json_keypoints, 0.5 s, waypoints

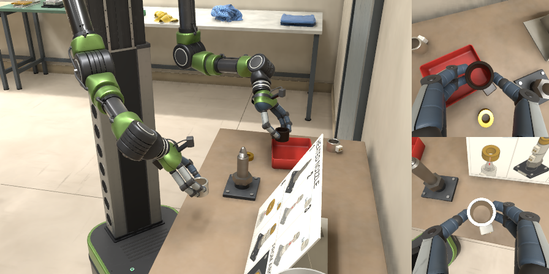R 677 -106 118, 34 55 -76, 85 -53 0, 38, tips 0 -26 144, 12 28 147, -12 29 146. L 568 283 125, 58 18 -80, 31 -95 1, 38, tips 0 27 144, 12 -28 146, -12 -28 146. Base. Camera 1539 -621 765, -76 47 -45, 54 84 -1
{"right": {"points": [636.2, -171.1, 209.6, 652.9, -90.3, 117.9, 701.8, -121.0, 117.8], "thumb": [0.0, -26.2, 144.2], "index": [11.5, 28.2, 146.5], "middle": [-11.5, 28.9, 146.3]}, "left": {"points": [499.1, 261.8, 221.0, 577.0, 255.9, 125.4, 559.3, 310.7, 125.0], "thumb": [0.0, 26.5, 144.0], "index": [11.5, -28.3, 146.3], "middle": [-11.5, -28.1, 146.1]}, "base": [0.0, 0.0, 0.000]}

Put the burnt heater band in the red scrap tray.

{"right": {"points": [635.9, -171.0, 210.2, 658.8, -94.1, 118.4, 695.4, -117.1, 118.3], "thumb": [0.0, 3.0, 131.7], "index": [11.5, 0.3, 136.6], "middle": [-11.5, 0.9, 137.2]}, "left": {"points": [484.6, 319.7, 185.2, 559.6, 328.7, 89.5, 542.3, 368.3, 89.4], "thumb": [0.0, -2.9, 131.4], "index": [11.5, -1.6, 137.4], "middle": [-11.5, -3.1, 137.7]}, "base": [0.0, 0.1, 0.001]}
